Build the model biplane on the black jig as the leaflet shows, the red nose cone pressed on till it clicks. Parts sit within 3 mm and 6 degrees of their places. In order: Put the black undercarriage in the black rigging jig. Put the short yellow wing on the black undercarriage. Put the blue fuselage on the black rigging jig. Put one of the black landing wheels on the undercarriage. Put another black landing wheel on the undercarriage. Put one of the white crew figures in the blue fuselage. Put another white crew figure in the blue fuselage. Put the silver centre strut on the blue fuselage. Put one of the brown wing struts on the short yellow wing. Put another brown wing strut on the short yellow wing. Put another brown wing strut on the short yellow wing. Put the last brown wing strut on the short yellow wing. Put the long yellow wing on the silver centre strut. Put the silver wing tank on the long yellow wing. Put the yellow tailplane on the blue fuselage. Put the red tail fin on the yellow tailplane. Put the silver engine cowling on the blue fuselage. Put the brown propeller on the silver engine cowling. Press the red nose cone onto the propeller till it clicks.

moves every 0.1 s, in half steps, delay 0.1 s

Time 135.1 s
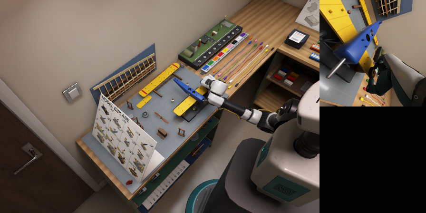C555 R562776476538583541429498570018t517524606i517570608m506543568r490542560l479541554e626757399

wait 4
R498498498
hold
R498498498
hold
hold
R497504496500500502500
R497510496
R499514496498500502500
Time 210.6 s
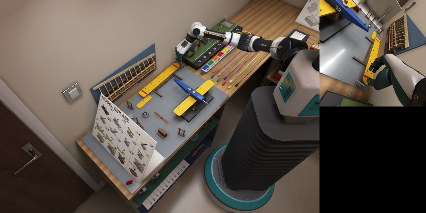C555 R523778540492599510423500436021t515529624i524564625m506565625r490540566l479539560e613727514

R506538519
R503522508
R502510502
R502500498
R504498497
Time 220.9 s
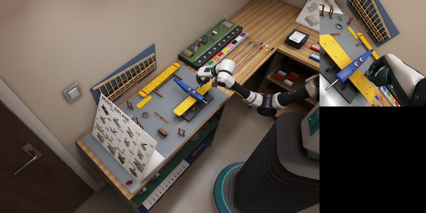C555 R546757467501599517416492554002t514538624i524555626m507554625r490543556l478542550e625754415

R474500450502524502500
R484504466502516500500
R493506483
R499508492500504500500
R502506498t501512496i499495498
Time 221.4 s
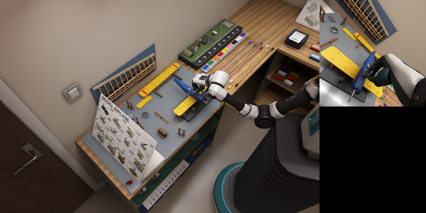C555 R541758458504598517426491566002t514538624i524555626m507554625r490543556l478542550e620752405

hold
hold
hold
hold
R500498498496500501500
R500500500494500499500
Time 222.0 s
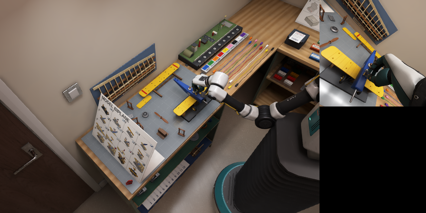C555 R541759458503598517426491567002t514538624i524555625m507554625r490543556l478542550e620752405

R500504502494500499500
R502508500
R504508497
R501506496
R501502496
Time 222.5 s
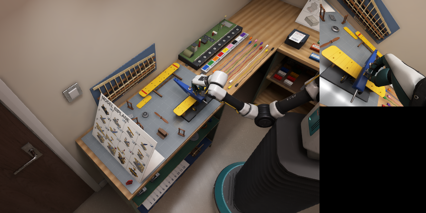C555 R541761458504599514426494567002t514538624i524555625m507554625r490543556l478542550e621752406

R502502498
hold
hold
hold
R502500498
R502502498
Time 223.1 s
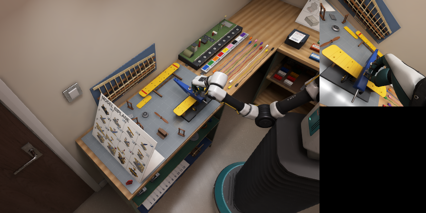C555 R541762458504599514426494567002t514538624i524555625m507554625r490543556l478542550e621753406

hold
hold
hold
Rt501506498i499498499m499496498
Rt500499500i500499500m500499500
Rt500498500i500502500m500502500
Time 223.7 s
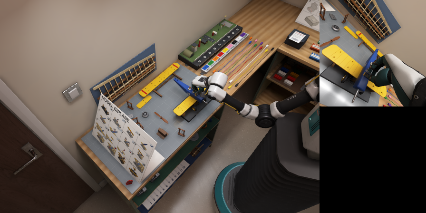C555 R541762458504599514426494567002t515538624i524555625m506554625r490543556l478542550e621753406

Rt500496500i500504500m500504500
Rt500496500i500505500m500505500
Rt500497500i500503500
Rt500499500m500503500r500498504l500498504
Ri500501500r500499503l500499503
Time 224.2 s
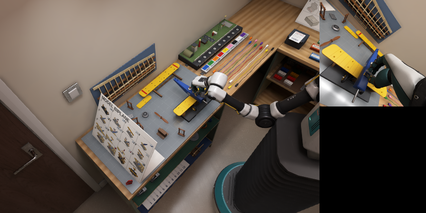C555 R541763458504599514426494567012t514533624i524560625m506559625r490543556l478542550e622753406

R501490496r500498507l501498506
R501482496t501500500i499501500r500499504l500499502
R500470498l501498504
R500464498r500500502l501499503
R502468498r500500502
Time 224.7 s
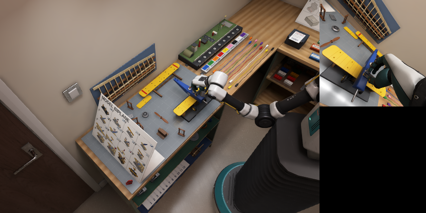C555 R541759458504599514426494567013t515533624i523561625m506560625r490540562l478539557e620751406

R502480498r500500502
R502490498r500500502l500500501
Rr500500502
hold
Rt500496500i500504500m500505500
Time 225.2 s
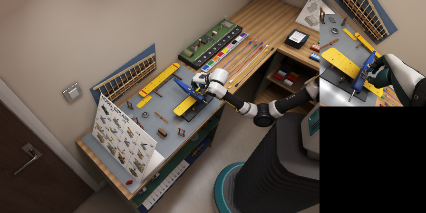C555 R541756458504599514426494567013t515533624i523561625m506560625r490540566l479539559e619751407

R499496494500496500500
R496494489500490500500m500504500
R492490481500484498500
R491486473498478498500
R488482466498470498500
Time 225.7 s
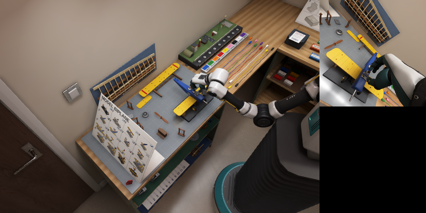C555 R539755455504599513420495560021t515529624i523565625m506565625r490540566l479539559e618750406

R485482460498462498500
R482482459498460498500
R482482459496458499500
R482482459496460499500
R482484459496460499500
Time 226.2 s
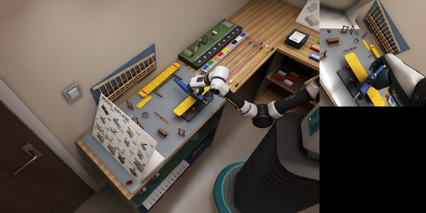C555 R535752446501599512405497530021t515529624i523565625m506565625r490540566l479539559e615749404

R482488457496460499500
R482490457495458497500
R482492457498458498500
R482496459498460498500
R482498457496458499500
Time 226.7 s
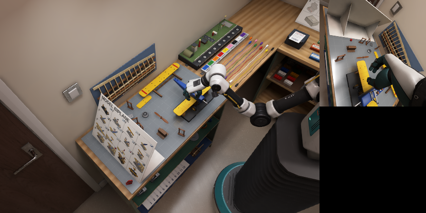C555 R530750435499600509400500495021t515529624i523565625m506565625r490540566l479539559e612746404

R482496457496458499500
R482498457495458497500
R482498459496460499500
R482504459496460499500
R482512459496460499500
